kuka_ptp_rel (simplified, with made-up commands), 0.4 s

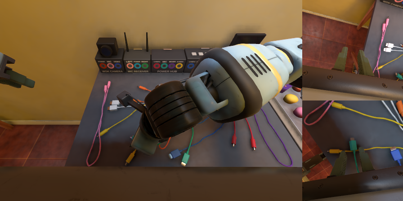R joints 121 17 -94 133 75 -72 49, 315 34 67, 12 32 -94, 93 -36 0, 30. L joints 151 79 -102 132 -88 89 -127, 419 348 186, 35 0 -94, 1 -100 0, 25. Torso joints 388. Base. Head 0 55. Camera 193 0 429, 57 0 -82, 0 -100 0

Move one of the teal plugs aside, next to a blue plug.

R: PTP_REL {A1 -2.62, A2 2.53, A3 0.42, A4 -1.97, A5 2.22, A6 2.95, A7 -3.16}
R: GRIP(26.8)
L: PTP_REL {A1 -0.02, A2 -0.06, A3 -0.01, A4 -0.05, A5 -0.01, A6 -0.02, A7 0.01}
